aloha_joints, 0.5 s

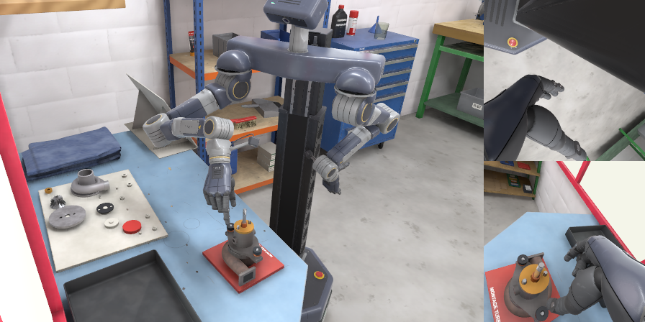R joints 32 67 -76 106 47 -76 57, 491 -12 189, -3 23 -97, 97 26 3, 47, tips 15 4 125, 15 89 126, 7 44 74, -10 40 65, -21 39 59. L joints -17 -62 -17 120 0 -103 0, -147 186 9, -91 39 -14, -2 29 96, 96, tips 15 12 123, 21 -106 124, 4 -106 125, -13 -107 122, -28 -104 102. Torso joints 535. Base. Camera 1289 372 869, -79 -35 -50, -42 91 3
[-0.299, -1.091, -0.299, 2.088, -0.008, -1.798, 0.003, 1.00, 0.015, 0.012, 0.123, 0.021, -0.106, 0.124, 0.004, -0.106, 0.125, -0.013, -0.107, 0.122, -0.028, -0.104, 0.102, 0.559, 1.172, -1.324, 1.857, 0.817, -1.322, 0.988, 0.49, 0.015, 0.004, 0.125, 0.015, 0.089, 0.126, 0.007, 0.044, 0.074, -0.010, 0.040, 0.065, -0.021, 0.039, 0.059, 0.535, 0.000, 0.000, 0.000]

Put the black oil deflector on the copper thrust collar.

[-0.299, -1.092, -0.299, 2.091, -0.009, -1.798, 0.004, 1.00, 0.015, 0.012, 0.123, 0.021, -0.106, 0.124, 0.004, -0.106, 0.125, -0.013, -0.107, 0.122, -0.028, -0.104, 0.102, 0.854, 1.163, -1.250, 1.740, 1.066, -1.216, 0.607, 0.49, 0.015, 0.004, 0.125, 0.015, 0.089, 0.126, 0.007, 0.044, 0.073, -0.010, 0.041, 0.066, -0.021, 0.039, 0.059, 0.535, 0.000, 0.000, 0.000]
